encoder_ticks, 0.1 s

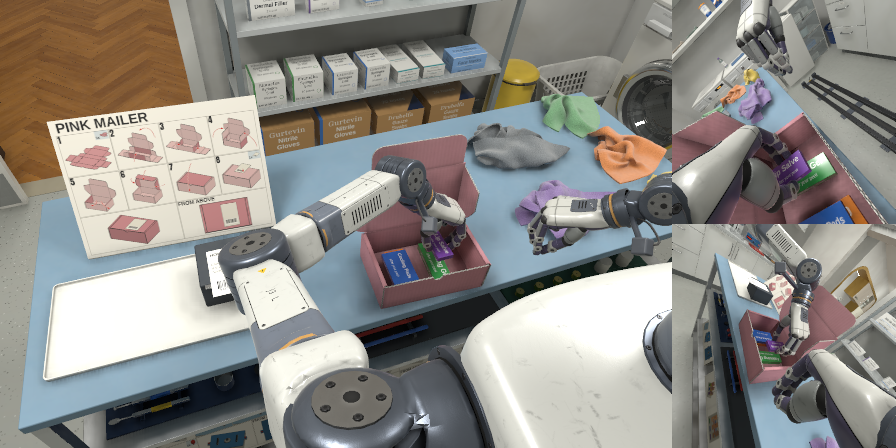R joints 23 75 -44 120 85 -35 -22, 446 -247 141, 10 14 -99, 60 78 17, 0, tips 15 41 124, 24 50 125, 6 50 125, -10 41 60, -22 40 55. L joints 62 12 -79 72 84 -55 -37, 540 -87 81, -1 0 -100, -4 100 0, 30, tips 17 -25 124, 24 -71 125, 6 -70 125, -10 -43 56, -22 -42 51. Torso joints 822. Base. Camera -34 267 833, 66 -15 -74, -21 -98 1
2314,2906,1550,3409,3012,1649,1797,0,15,41,124,24,50,125,6,50,125,-10,41,60,-22,40,55,2757,2189,1148,2869,3008,1425,1630,30,17,-25,124,24,-71,125,6,-70,125,-10,-43,56,-22,-42,51,822,0,0,2048

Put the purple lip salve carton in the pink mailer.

2313,2908,1550,3410,3014,1650,1795,0,16,44,123,23,48,125,6,49,124,-10,41,59,-21,41,54,2732,2176,1128,2823,3017,1461,1587,15,17,-39,120,23,-64,124,6,-62,123,-10,-43,56,-22,-42,51,822,0,0,2048
